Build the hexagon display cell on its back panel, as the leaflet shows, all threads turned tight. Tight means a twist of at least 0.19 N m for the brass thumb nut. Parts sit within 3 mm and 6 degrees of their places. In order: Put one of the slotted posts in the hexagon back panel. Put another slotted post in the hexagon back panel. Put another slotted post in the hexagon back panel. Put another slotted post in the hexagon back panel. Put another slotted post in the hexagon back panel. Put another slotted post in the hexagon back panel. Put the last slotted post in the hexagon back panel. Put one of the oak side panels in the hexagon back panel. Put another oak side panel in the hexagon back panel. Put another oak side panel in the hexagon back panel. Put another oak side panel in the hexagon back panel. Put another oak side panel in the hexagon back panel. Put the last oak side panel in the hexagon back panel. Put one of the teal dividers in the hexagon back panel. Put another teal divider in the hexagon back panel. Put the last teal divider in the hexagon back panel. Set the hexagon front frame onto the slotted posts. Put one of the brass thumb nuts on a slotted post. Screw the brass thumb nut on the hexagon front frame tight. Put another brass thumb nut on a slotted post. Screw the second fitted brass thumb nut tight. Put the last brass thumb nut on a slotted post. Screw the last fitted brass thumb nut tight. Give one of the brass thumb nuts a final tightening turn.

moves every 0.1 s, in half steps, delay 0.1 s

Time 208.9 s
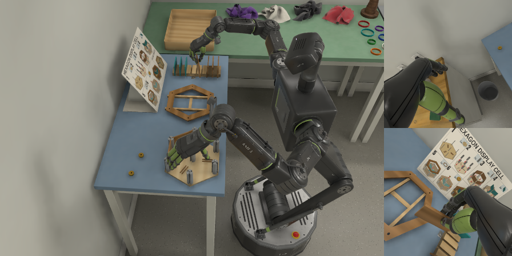C547 R497784628500600501401500484002t515539625i524555626m506556626r490542556l478541551e588756658 L490725428500600500600500510096t515512623i521394624m504394625r487393622l472396602e568725409

R486498391499482501500
R486498391501482501500
R486498388501482501500
R485498389500482500500e421506476
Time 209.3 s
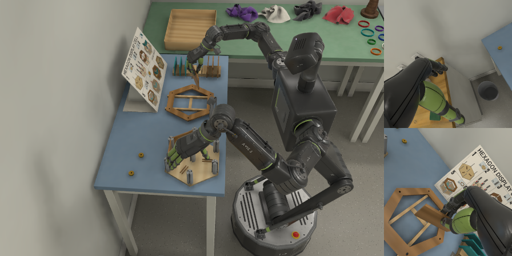C547 R493784604499600501404499471002t515539625i524555626m506556626r490542556l478541551e573758654 L490725428500600500600500510096t515512623i521394624m504394625r487393622l472396602e568725409

R486496391500482500500e417502469
R485498389500484500500e417502463
R486498391501484501500
R486496391500482503500
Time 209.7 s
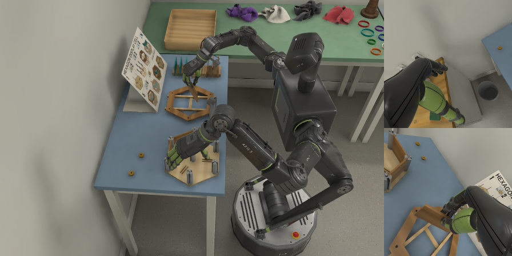C547 R490784583499600502408500460002t515539625i524555626m506556626r490542556l478541551e559758649 L490726428500600500600500510096t515512623i521394624m504394625r487393622l472396602e568726408

R486498391499482501500
R486498391500482500500
R486498391501482501500
R486498391500484503500e433492425
